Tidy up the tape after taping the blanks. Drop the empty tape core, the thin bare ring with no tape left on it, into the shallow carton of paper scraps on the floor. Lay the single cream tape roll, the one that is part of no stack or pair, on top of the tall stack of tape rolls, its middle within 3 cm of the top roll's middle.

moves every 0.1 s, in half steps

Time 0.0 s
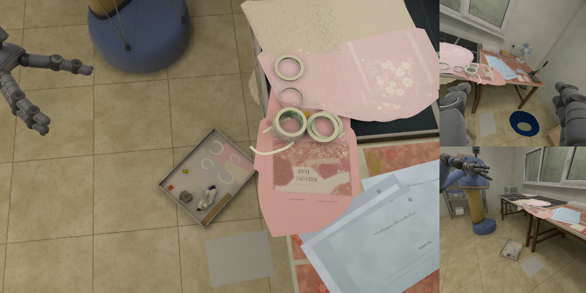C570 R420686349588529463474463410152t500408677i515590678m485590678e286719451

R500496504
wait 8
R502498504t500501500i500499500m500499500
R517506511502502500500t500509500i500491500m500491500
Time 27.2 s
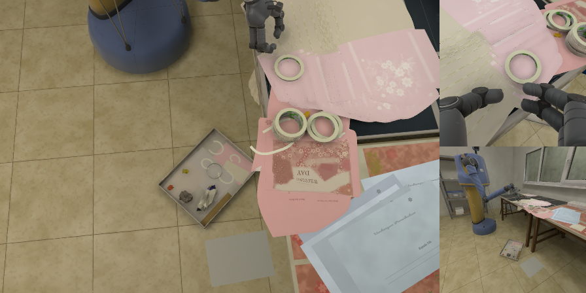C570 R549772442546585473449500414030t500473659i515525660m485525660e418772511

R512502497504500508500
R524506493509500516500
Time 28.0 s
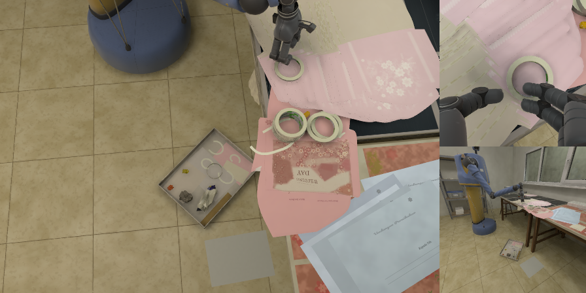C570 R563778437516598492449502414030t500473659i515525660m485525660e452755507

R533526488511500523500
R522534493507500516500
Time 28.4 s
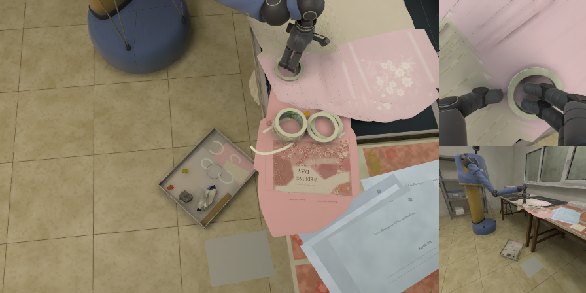C570 R568785435503600499449501414030t500473659i515525660m485525660e459748500

R498510502
hold
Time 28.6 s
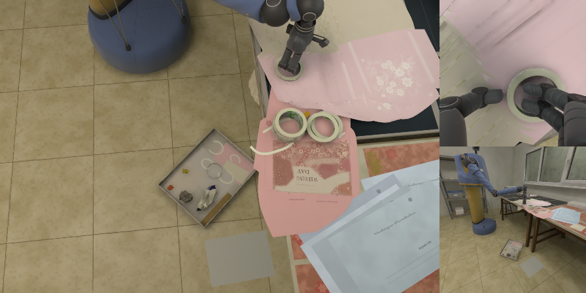C570 R568786435504600499449501414030t500473658i515526660m485525659e459748500

Rm500500501
R498506502
hold
R498504504
R500502504t500505501i500495501m500496501
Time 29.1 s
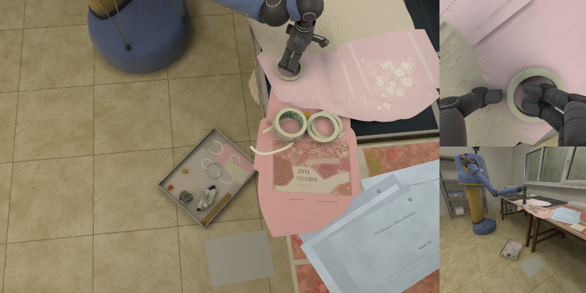C570 R568786435504600499449501414030t500473658i515526660m485525659e459748500

hold
R498502502i500495500m500495500
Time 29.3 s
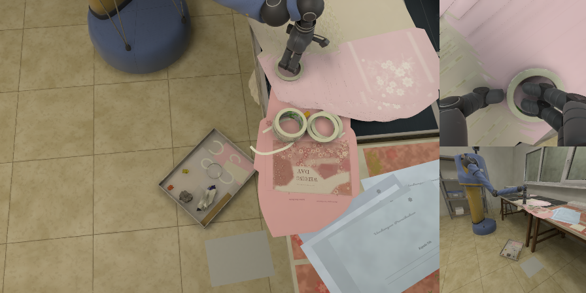C570 R568786435504600499449501414025t500476659i515524661m485524660e459748500

Rt500503500i500499500m500495500
Rt500503500m500495500
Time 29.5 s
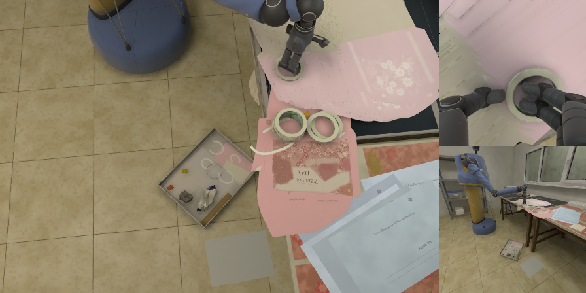C570 R568786435504600499449501414023t500477659i515523661m485522660e459748500

Rt500498499m500495500
Rt500497500m500495500
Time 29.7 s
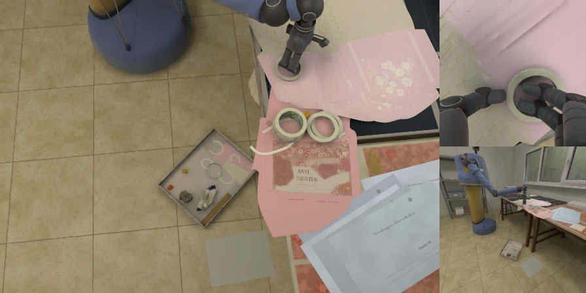C570 R568786435504600499449501414021t500477658i515524660m485518660e459748500

Rm500495500
Rm500495500
Rt500501500i500499500m500499500
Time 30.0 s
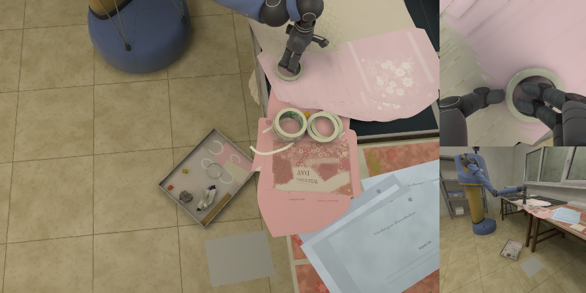C570 R568786435504600499449501414020t500476658i515523660m485515660e458748500

Rt500504499i500496499m500499499
Rt500505500i500495500m500495500
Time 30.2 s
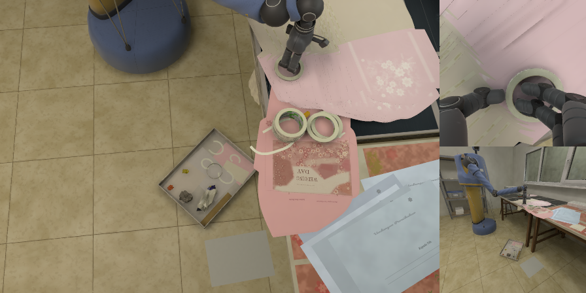C570 R568786435504600499449501414019t500477658i515522660m485515660e458748500

Rt500505501i500499500m500496501
Rt500504501i500502501m500496501
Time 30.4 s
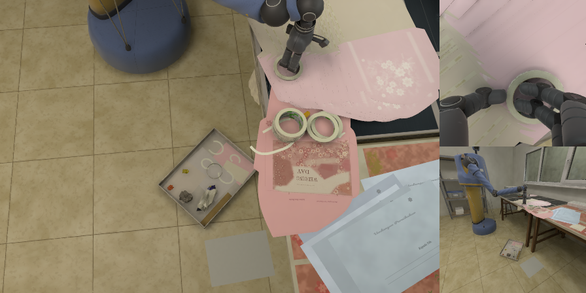C570 R568786435504600499449501414015t500479658i515520660m485513660e459748500

Rt500501499i500498499m500499499
Rt500504498i500495499m500496498
